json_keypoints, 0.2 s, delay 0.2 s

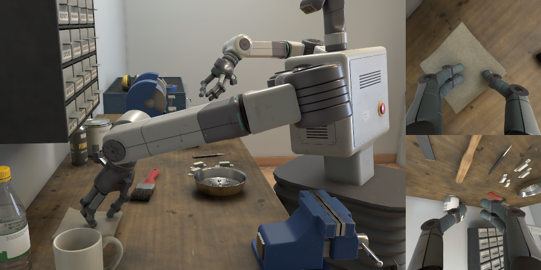R 498 68 201, 12 69 -71, -98 17 0, 24, tips 0 -21 145, 12 20 147, -12 20 147. L 301 683 21, 41 9 -91, -2 -99 -11, 34, tips 0 25 145, 12 -25 146, -12 -26 147. Camera -420 1184 453, 62 -74 -27, -77 -64 1
{"right": {"points": [483.4, -15.5, 286.0, 519.7, 63.9, 200.8, 476.2, 71.6, 200.9], "thumb": [0.0, -21.0, 145.4], "index": [11.5, 20.3, 146.5], "middle": [-11.5, 20.3, 146.5]}, "left": {"points": [252.4, 671.6, 130.1, 300.7, 656.4, 18.1, 302.1, 709.6, 24.2], "thumb": [0.0, 25.2, 145.3], "index": [11.5, -24.9, 146.3], "middle": [-11.5, -26.0, 147.1]}}

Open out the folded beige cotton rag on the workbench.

{"right": {"points": [483.7, -14.5, 286.0, 520.1, 64.9, 200.8, 476.4, 72.6, 200.8], "thumb": [0.0, -21.5, 145.1], "index": [11.5, 20.4, 146.4], "middle": [-11.5, 20.4, 146.4]}, "left": {"points": [231.9, 654.3, 134.1, 261.3, 637.2, 15.4, 257.0, 694.8, 20.2], "thumb": [0.0, 29.5, 146.3], "index": [11.5, -25.3, 146.4], "middle": [-11.5, -25.2, 146.2]}}
